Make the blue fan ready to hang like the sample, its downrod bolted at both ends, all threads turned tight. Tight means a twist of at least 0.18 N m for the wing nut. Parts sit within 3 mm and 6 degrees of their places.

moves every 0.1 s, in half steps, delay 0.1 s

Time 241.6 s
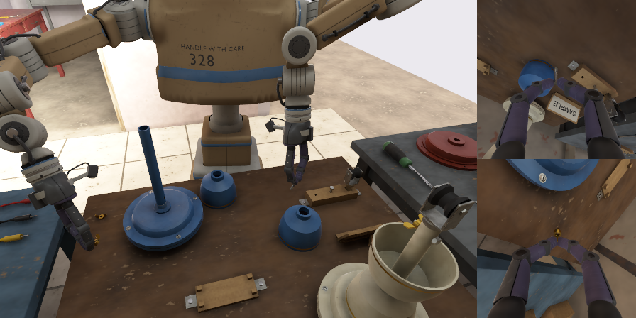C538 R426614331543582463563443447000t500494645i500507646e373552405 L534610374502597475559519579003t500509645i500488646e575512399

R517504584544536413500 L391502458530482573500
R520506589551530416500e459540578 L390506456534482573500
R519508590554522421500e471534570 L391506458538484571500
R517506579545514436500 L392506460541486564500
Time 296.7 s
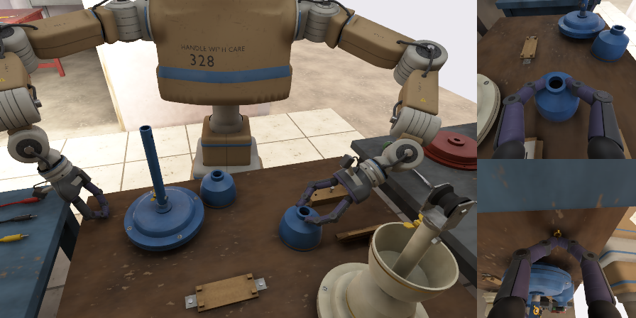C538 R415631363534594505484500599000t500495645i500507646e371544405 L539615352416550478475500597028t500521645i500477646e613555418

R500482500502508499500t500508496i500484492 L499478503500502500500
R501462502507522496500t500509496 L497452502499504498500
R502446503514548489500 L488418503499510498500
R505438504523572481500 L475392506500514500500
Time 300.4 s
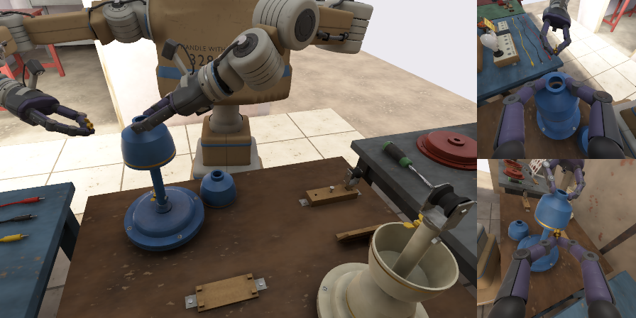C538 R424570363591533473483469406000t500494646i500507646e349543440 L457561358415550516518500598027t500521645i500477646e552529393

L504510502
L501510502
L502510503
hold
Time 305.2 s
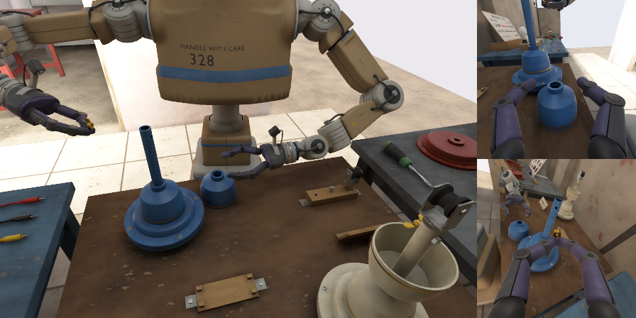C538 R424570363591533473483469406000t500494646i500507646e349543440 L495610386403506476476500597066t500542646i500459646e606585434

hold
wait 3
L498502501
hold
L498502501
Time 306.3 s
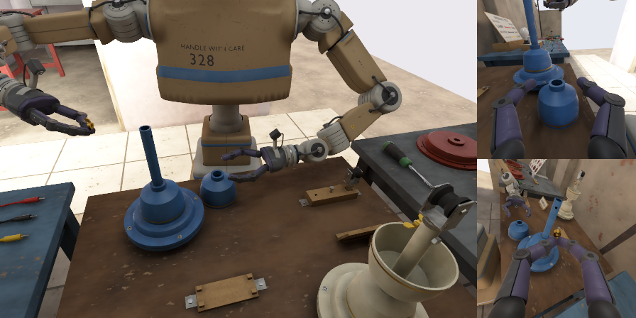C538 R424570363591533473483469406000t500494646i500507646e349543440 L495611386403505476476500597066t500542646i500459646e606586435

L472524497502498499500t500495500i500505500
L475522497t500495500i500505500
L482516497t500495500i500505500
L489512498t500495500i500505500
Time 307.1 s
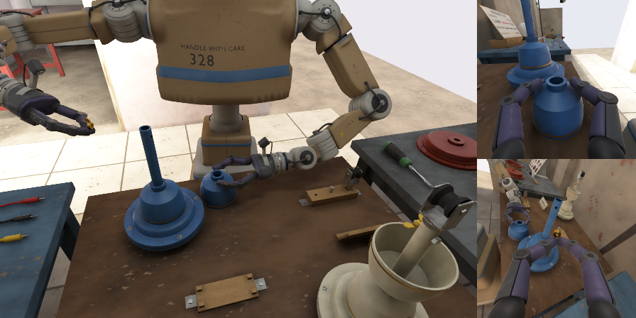C538 R424570363591533473483469406000t500494646i500507646e349543440 L488616384403506475475500597042t500529646i500470647e599591433

Lt500495500i500505500
Lt500496500i500505500
Lt500496500i500505500
Lt500499500i500501500
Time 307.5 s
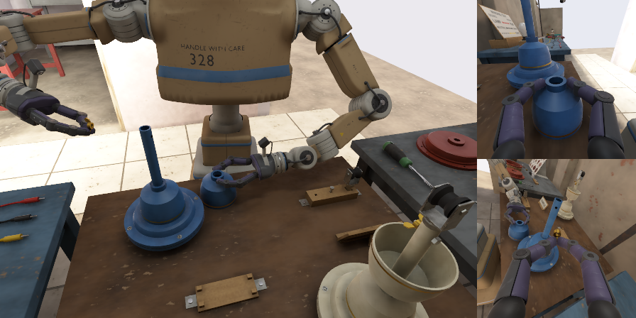C538 R424570363591533473483469406000t500494646i500507646e349543440 L488616384403506475475500597032t500524646i500475647e599591433

Lt500491497i500514496
Lt500482493i500526489
Lt500476490i500534484
Lt500477490
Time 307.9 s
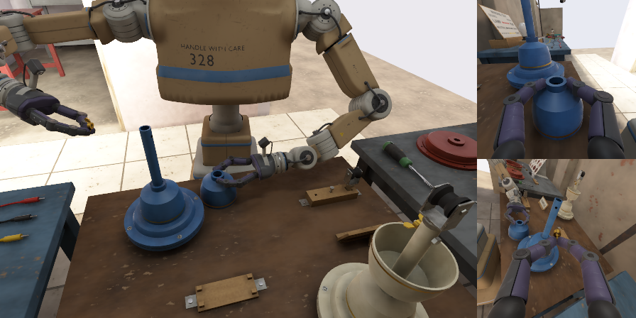C538 R424570363591533473483469406000t500494646i500507646e349543440 L488616384403506475475500597028t500522645i500478646e599591433

L499498503498500501500t500476490
L498478501490500499500e510488489
L496454498475502494500
L489430490448502488500
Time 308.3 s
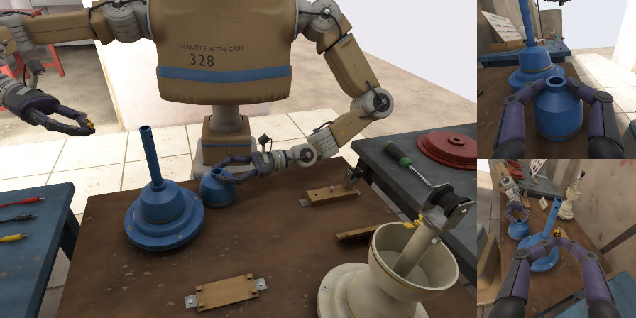C538 R424570363591533473483469406000t500494646i500507646e349543440 L488613384403505475475505597027t500522645i500478646e600590432

L480412484418500483500
L477414482406500479500
L473416479400500476500
L473424479400500476500e489468457
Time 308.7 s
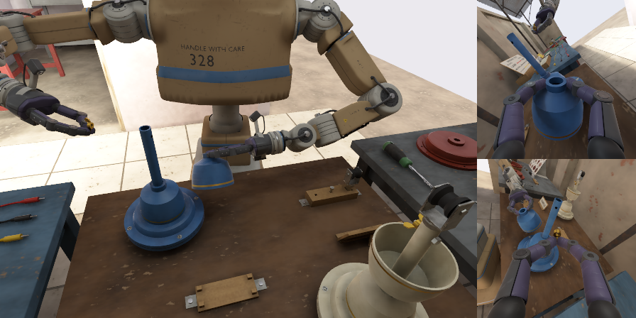C538 R424570363591533473483469406000t500494646i500507646e349543440 L484597381404503473479554581027t500522645i500478646e601585426

L473426479397498475500e487466456
L474430478397496475500e485466457
L473434479397496472500
L471436476399496471500
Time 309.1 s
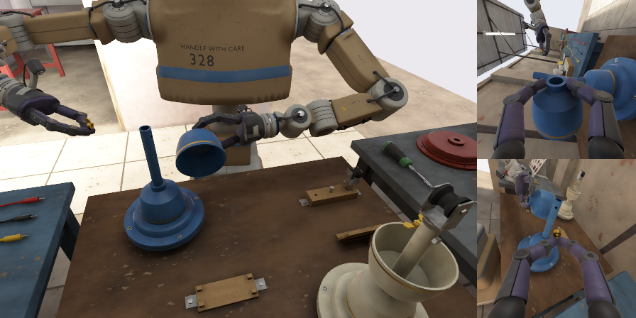C538 R424570363591533473483469406000t500494646i500507646e349543440 L478579375405499470496599511027t500522645i500478646e598578417

L469436473400496473500
L464436469399494471500
L457438466399492471500e459450450
L446448456404492471500
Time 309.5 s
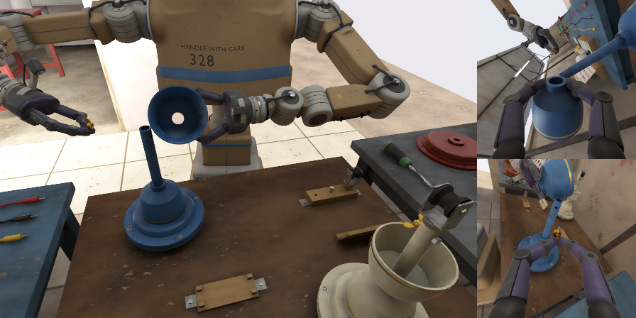C538 R424570363591533473483469406000t500494646i500507646e349543440 L470565368405496468517579440027t500522645i500478646e592571408

L442458449409492472500
L454492461430494478500
L472524478455494486500
L489526490482496495500
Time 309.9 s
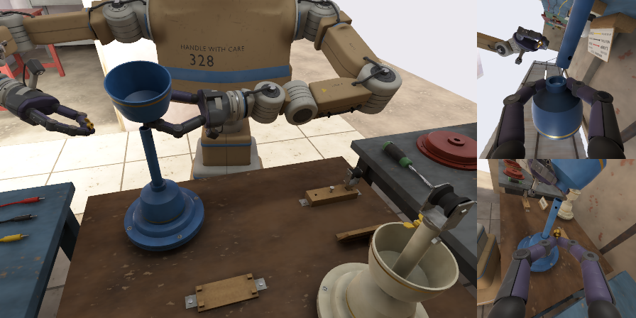C538 R424570363591533473483469406000t500494646i500507646e349543441 L459559359406494467530528409027t500522645i500478646e580563399

L499512498494498499500
hold
hold
L501500502
hold
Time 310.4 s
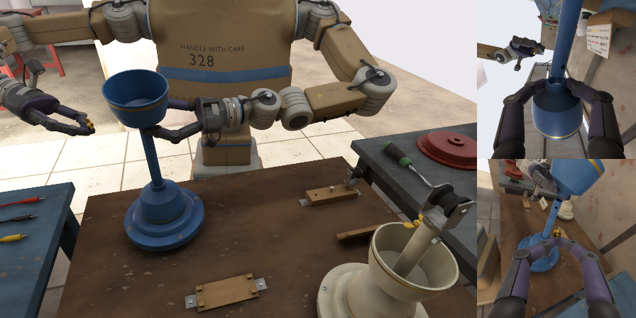C538 R424570363591533473483469406000t500494646i500507646e349543441 L458562358406494466532523408027t500522645i500478646e578564399

hold
L503500501
hold
hold
hold
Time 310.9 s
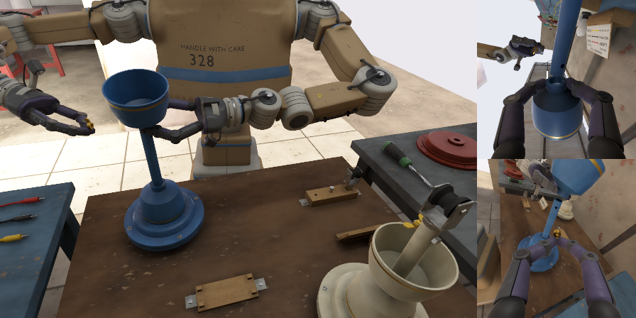C538 R424570363591533473483469406000t500494646i500507646e349543441 L458561358406494466532523408027t500522645i500478646e578564399

L501506502
L501512502503500501500
L501516502
L501514502
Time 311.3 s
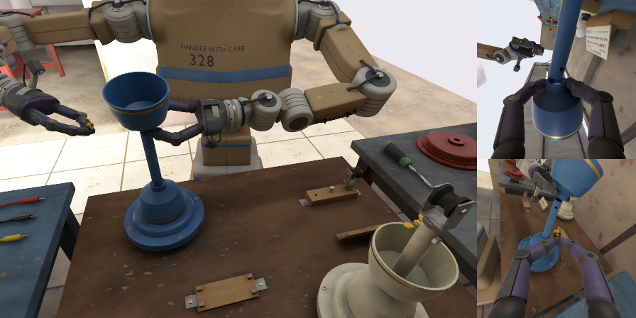C538 R424570363591533473483469406000t500494646i500507646e349543441 L458563358406494466532524408027t500522645i500478646e578565399

hold
L500504504
L500502507
L498502508
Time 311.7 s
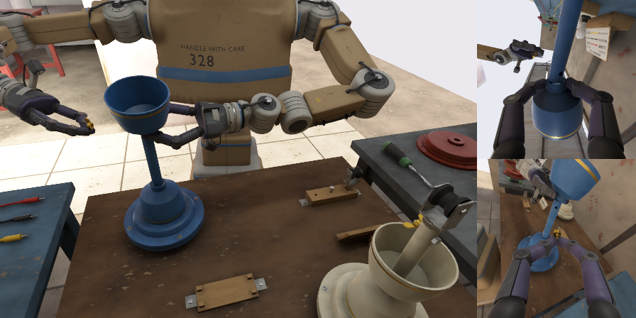C538 R424570363591533473483469406000t500494646i500507646e349543441 L458564358406494466532524408027t500522645i500478646e577566400

L500504507
L500506504497500499500
L501508502492500498500
L501506502488500496500
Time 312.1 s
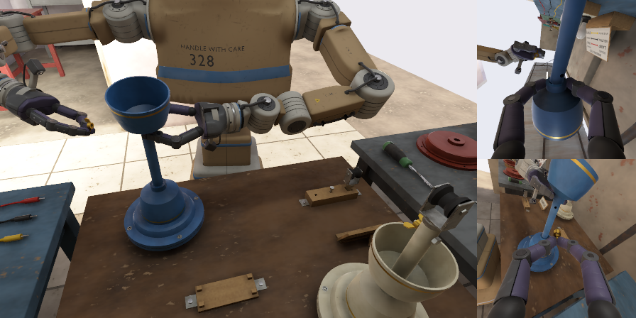C538 R424570363591533473483469406000t500494646i500507646e349543441 L458565359406494466532523408027t500522645i500478646e577566400

L502504503491500496500
hold
hold
hold
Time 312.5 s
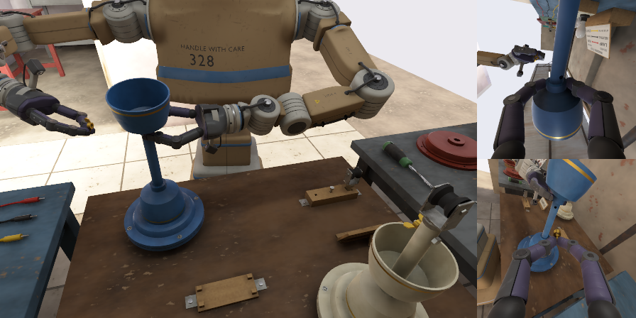C538 R424570363591533473483469406000t500494646i500507646e349543441 L458566359406494466532517407027t500522645i500478646e577566400

hold
hold
hold
L499504503489500498500
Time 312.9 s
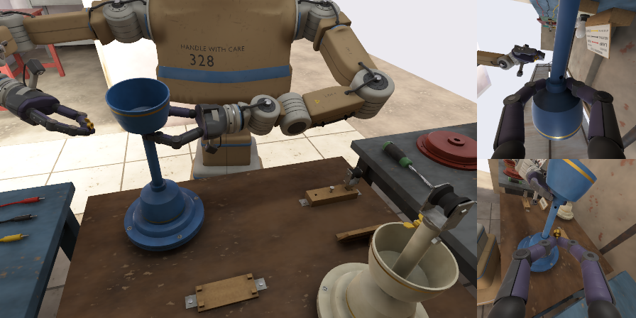C538 R424570363591533473483469406000t500494646i500507646e349543441 L458566359406494466532517407027t500522645i500478646e577566400

L499506503478500495500
L501512502477500493500
L501520502481500493500
L501528502
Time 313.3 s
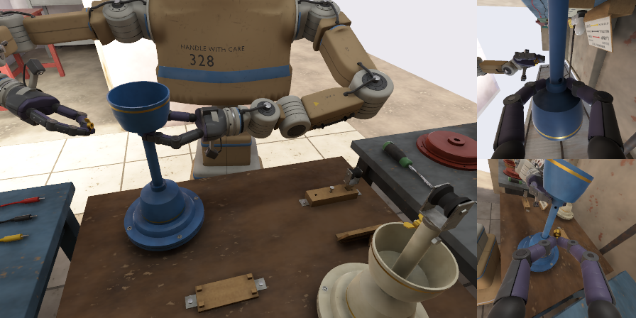C538 R424570363591533473483469406000t500494646i500507646e349543441 L458568359406493467533503405027t500522645i500478646e577567400

L501534502e495510503
L501544502e493514504
L501548502
L501554502
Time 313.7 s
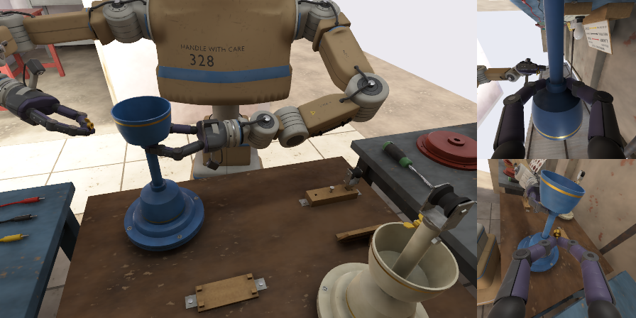C538 R424570363591533473483469406000t500494646i500507646e349543441 L458576359406493467533501405027t500522645i500478646e576569401

L501554502
L501554502
L500554500
L500552500
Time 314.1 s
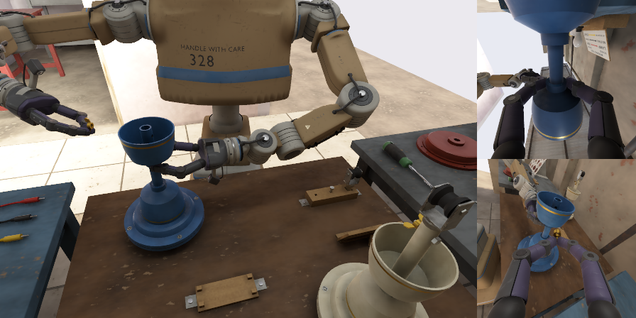C538 R424570363591533473483469406000t500494646i500507646e349544441 L458587359406493467533501405027t500522645i500478646e574575404

L501546502
L501538502
L501532502
L501524502
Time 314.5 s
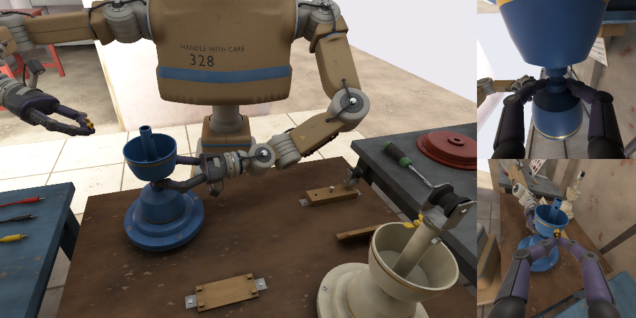C538 R424570363591533473483469406000t500494646i500507646e349544441 L458596359406493468532501405027t500522645i500478646e571580406

L501518502
L501510502
hold
hold
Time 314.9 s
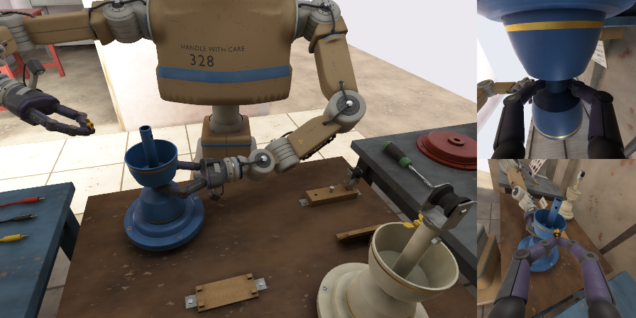C538 R424570363591533473483469406000t500494646i500507646e349544441 L458599359406493467533501405027t500522645i500478646e569582407

Lt500482493i500525491
L506500501t500494498i500509498
L519500507t500501500i500499500
L532500513t500503500i500497500
L544502517t500505500i500496500
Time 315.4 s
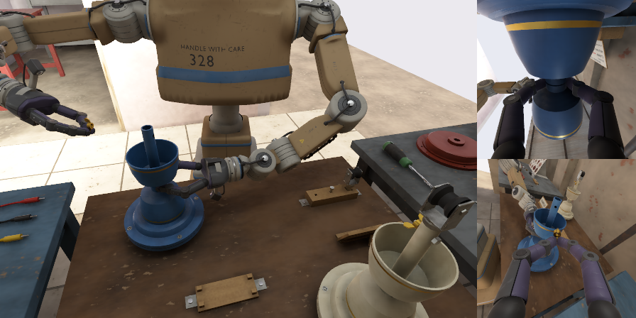C538 R424570363591533473483469406000t500494646i500507646e349544441 L459599359406493467533501405030t500523646i500476646e571582408

L547502518t500514500i500487500
L547502518e545488507
L548502517i500491500
L559496519514500503500
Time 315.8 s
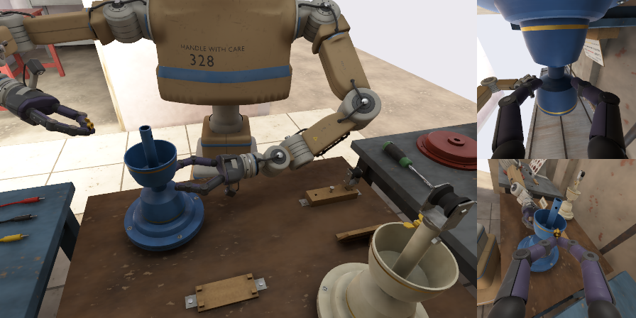C538 R424570363591533473483469406000t500494646i500507646e349543441 L469599362406494467533501406051t500534646i500467646e580581410

L575492526532502506500
L597482526553504509500
L616472526574504512500
L626464527591502516500e611428553
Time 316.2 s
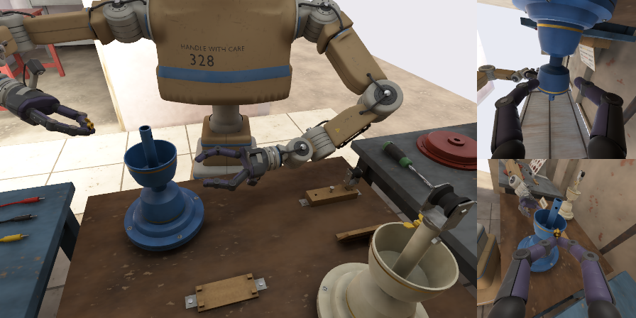C538 R424570363591533473484469406000t500494646i500507646e349543440 L485597367406498467532523408057t500537645i500464646e597577415

L620464526598500516500
L619468524602498516500
L615476525599494515500
L611486522599490515500
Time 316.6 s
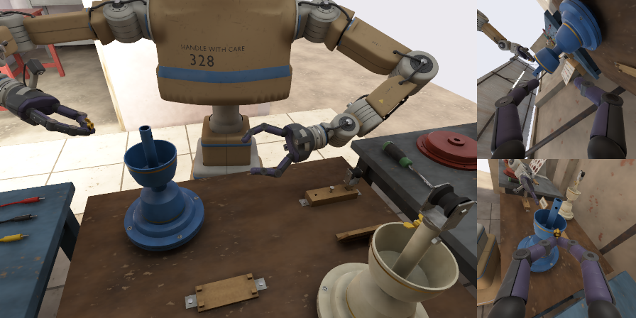C538 R424570363591533473484469406000t500494646i500507646e349544440 L511590372406510469527580447057t500537645i500463646e618562428

L608496522599488515500
L609506523601484514500
L611514522602480511500
L611522522599476511500
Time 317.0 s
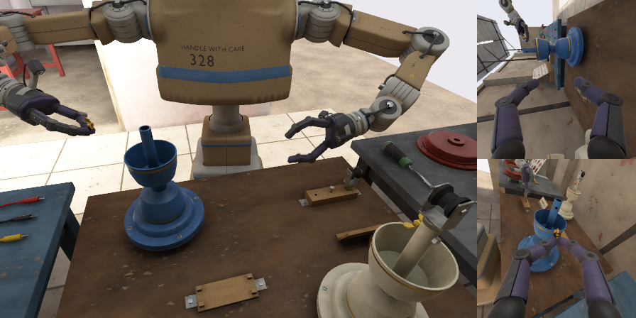C538 R424570363591533473484469406000t500494646i500507646e349544440 L535589377407523471518597518057t500537645i500463646e628551444

L611530522597474512500
L616542523599470511500
L615548522595468509500
L618552522590466507500
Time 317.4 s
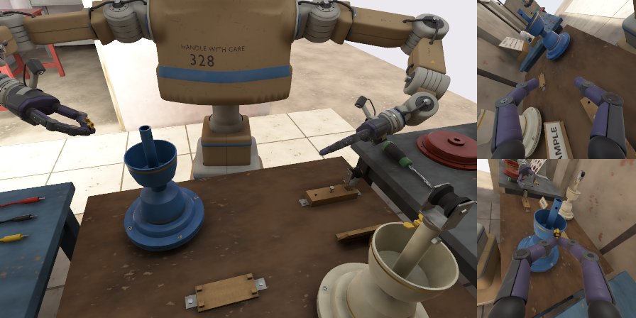C538 R424570363591533473484469406000t500494646i500507646e349544440 L559595382410535475501560580057t500537645i500463646e631545454

L614552523579468505500
L592544518559474503500
L564532512537482503500
L535518506520492502500
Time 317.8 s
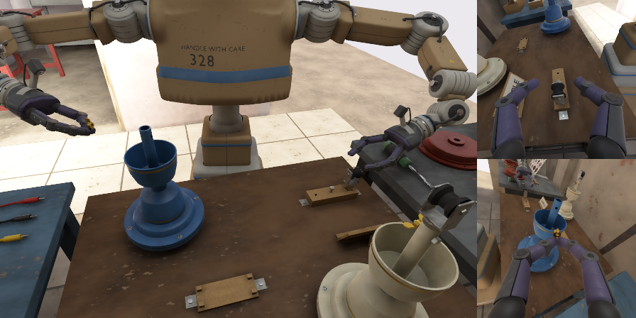C538 R424570363591533473483469406000t500494646i500507646e349544440 L582605387414545477479509597057t500537645i500463646e632545455

L509506504
L499502503502500499500
hold
hold
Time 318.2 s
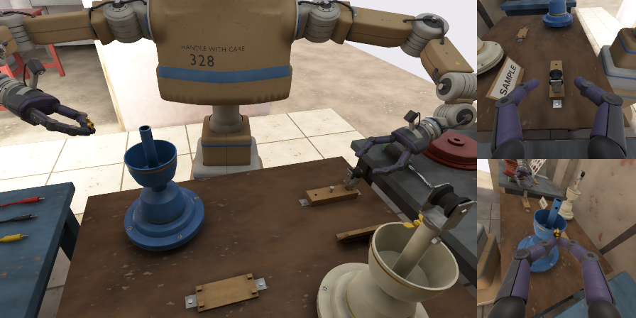C538 R424570363591533473484469406000t500494646i500507646e349544440 L587607388414546478475500597057t500537645i500463646e631545454

hold
hold
L500502500
L498504501
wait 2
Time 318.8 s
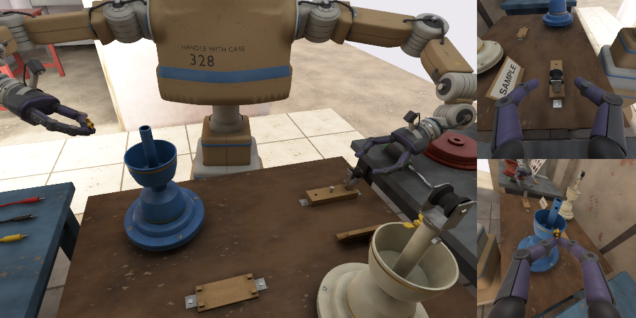C538 R424570363591533473484469406000t500494646i500507646e349544440 L586608388414547478475500597057t500537645i500463646e631546454

hold
L487512499t500495500i500505500
L475522494
L471526492499498498500
L474524493t500496500i500505500e500500493
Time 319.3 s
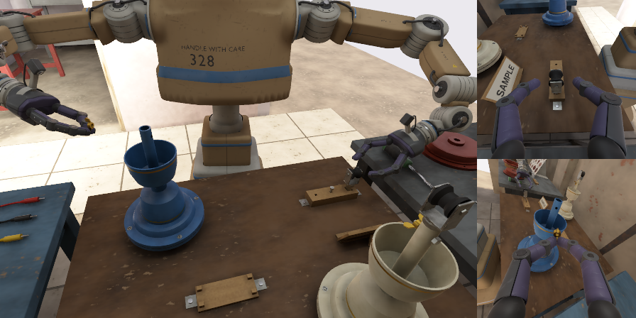C538 R424570363591533473484469406000t500494646i500507646e349544440 L584610387414547478475499597051t500534646i500466646e631547453

L480520498t500496500i500505500
L487514499t500496500
Lt500496500i500504500
Lt500496500i500504500
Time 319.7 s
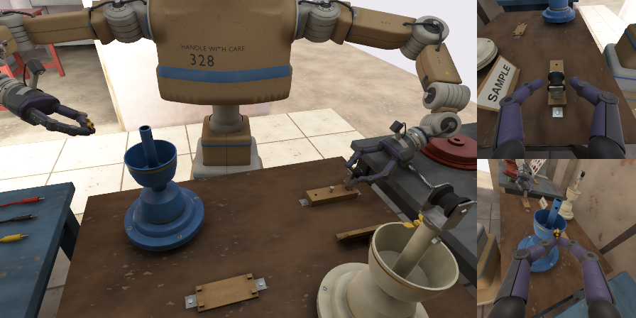C538 R424570363591533473484469406000t500494646i500507646e349543440 L579614386415547477474500597041t500529646i500471646e631547452

Lt500496500i500504500
Lt500496500i500504500
Lt500496500i500504500
Lt500496500i500504500
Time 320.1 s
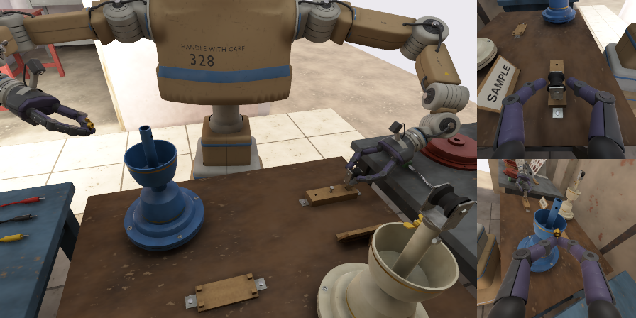C538 R424570363591533473484469406000t500494646i500507646e349543440 L579614386415547477474500597032t500524646i500476646e631547452

Lt500496500i500504500
Lt500499500i500499500
Lt500493498i500512496
Lt500484494i500525490
Lt500478490i500534483
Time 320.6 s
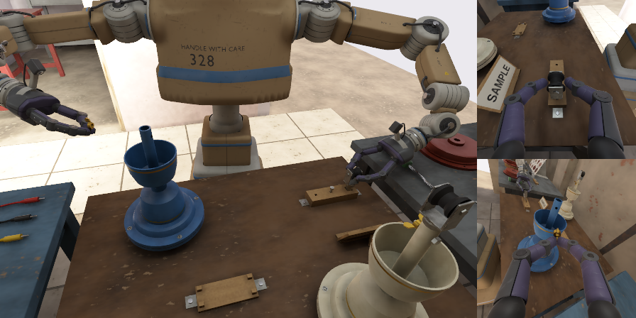C538 R424570363591533473484469406000t500494646i500507646e349543440 L579614386415547477474500597026t500521646i500478646e631547452

Li500532484
L498498501t500477490i500532484
Ri500485493 L498484501
L497468499
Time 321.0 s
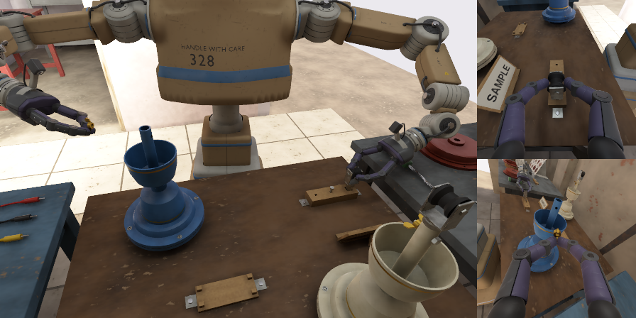C538 R424570363591533473484469406000t500494646i500507646e349543440 L579614386415547477474500597023t500520645i500480646e631547452

L487448491500504500500
L474430481500506500500
L449424464499510498500
L425424448499514498500
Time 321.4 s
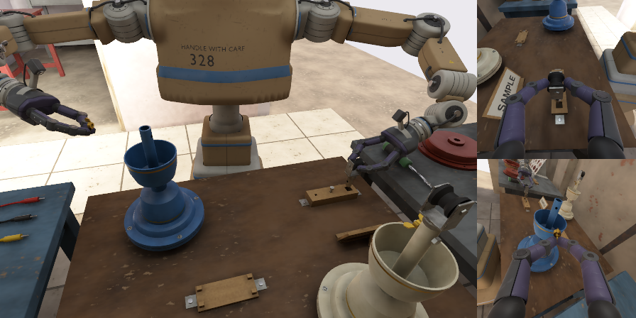C538 R424570363591533473483469406000t500494646i500507647e349543440 L576603383414547479476500597023t500520645i500480646e631545452

L414430438500516500500
L410430436500516500500
L412434440500516500500
L408432440500516500500
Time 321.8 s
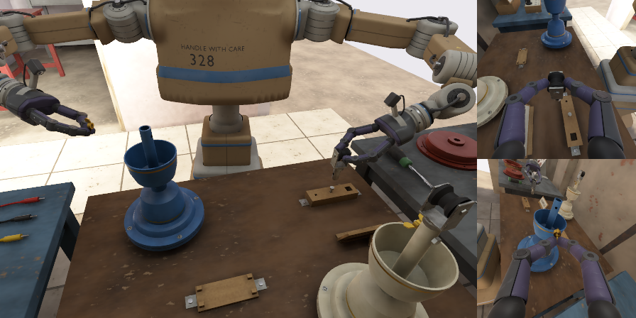C538 R424570363590533473483469406000t500494646i500507647e349543440 L559588371413548489487500599023t500520645i500480646e626544437

L407436443500516500500e437466405
L403436448498516501500e429458410
L397436454498516501500e420456418
L394438463498516501500
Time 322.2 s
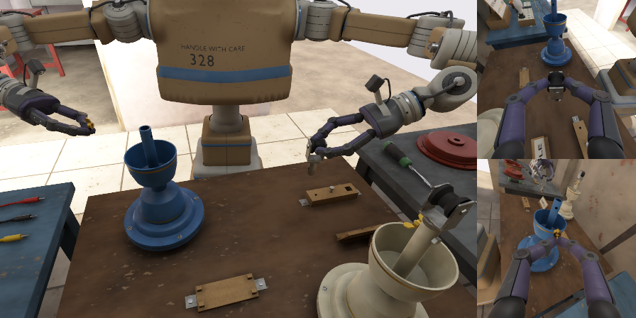C538 R424570363590533473483469406000t500494646i500507647e349543441 L538573359412548500500500600023t500520645i500480646e613537416

L393442473500514500500
L389442482500512500500
L384448493498508501500
L384452500498504501500
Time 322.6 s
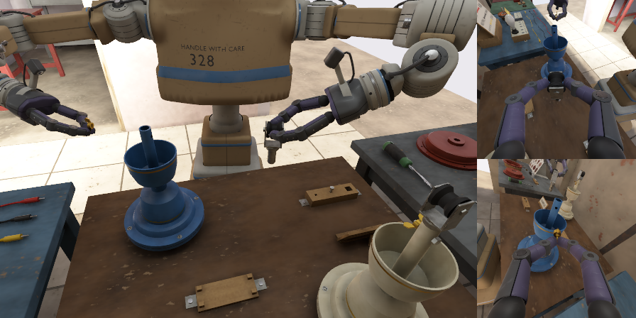C538 R424570363590533473483469406000t500494646i500507647e349543441 L515560352413548510512499599022t500520645i500480646e593528401

L384452507498502501500
L384456514
L386456518
L384456519
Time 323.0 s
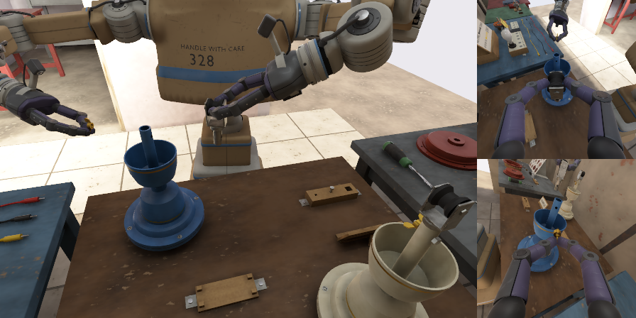C538 R424570363590533473483469406000t500494646i500507647e349543441 L489549353413548512514500599022t500520645i500480646e576524396

L387462519
L390470520
L417496515
L453520508
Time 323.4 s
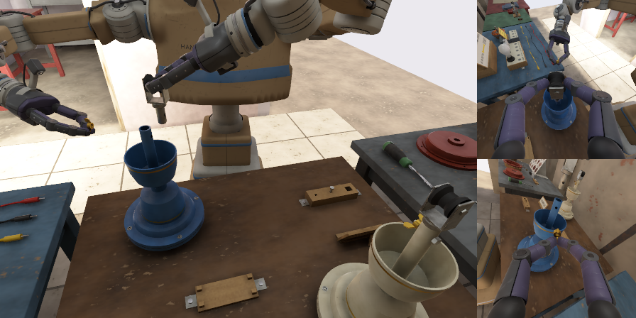C538 R424570363591533473483469406000t500494646i500507647e349543441 L464541357413548513514500599022t500520645i500480646e557519395

L483520503
L498508504
L502502503
hold
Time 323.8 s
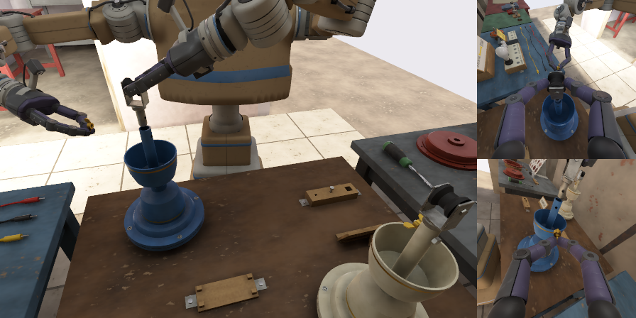C538 R424570363591533473484469406000t500494646i500507647e349543441 L457544358413548512514500599022t500520645i500480646e552521395

L504502502500500500500
L504504502500502500500
L504508502502504499500
L502508503
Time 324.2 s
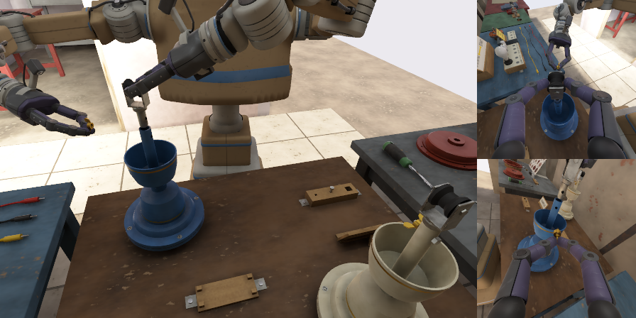C538 R424570363591533473483469406000t500494646i500507647e349543441 L457545358413548513515500599022t500520645i500480646e552521395

L502508503
L502512503
L502510503
L502506503
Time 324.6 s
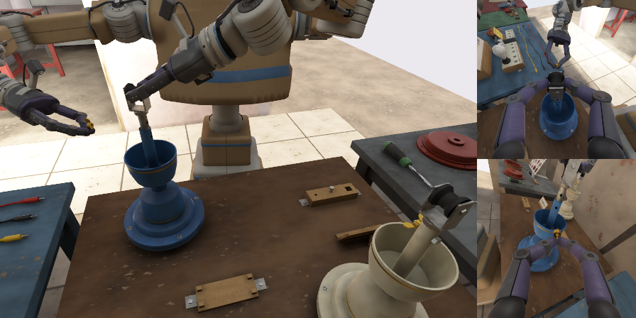C538 R424570363591533473483469406000t500494646i500507647e349543441 L457547358414548514516499599022t500520645i500480646e551522395

hold
hold
hold
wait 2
L505500504
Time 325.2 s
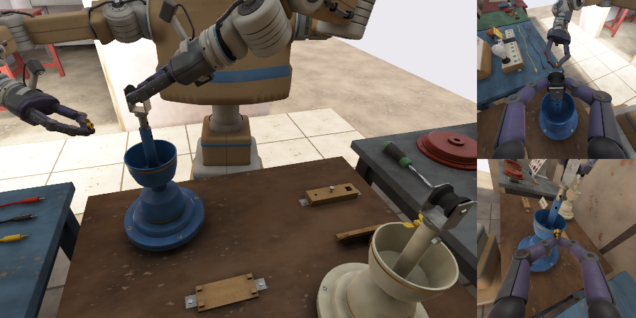C538 R424570363591533473483469406000t500494646i500507647e349543441 L457547358414548514516499599022t500520645i500480646e552522394

hold
hold
hold
hold
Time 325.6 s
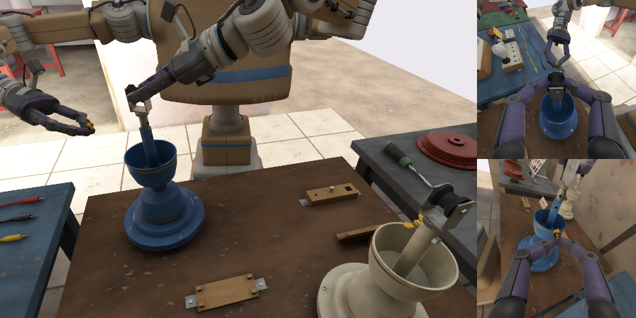C538 R424570363591533473483469406000t500494646i500507647e349543441 L458547358414548514516499599022t500520645i500480646e552522394

hold
L502508503
L504516502
L504522502
L502522503
L502520503
